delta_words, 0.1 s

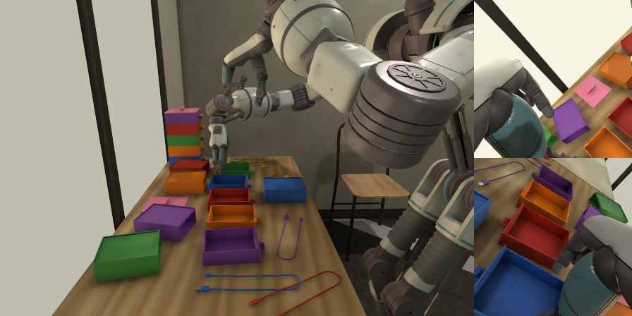R -71 412 1177, 2 100 0, -11 1 -99, 41, tips 22 14 153, 22 96 155, 8 55 93. L 12 108 864, -3 100 -2, 95 3 -31, 39, tips 22 -14 153, 22 -93 154, 8 -54 93. Base. Camera 509, -1 31 95, 100 3 0

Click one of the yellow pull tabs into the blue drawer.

R right 0 tipaway 0 close 14t500510500i501489500m500500500 L right 21 down 33 away 40 cw 4 close 11t500490500i500503500m500500500
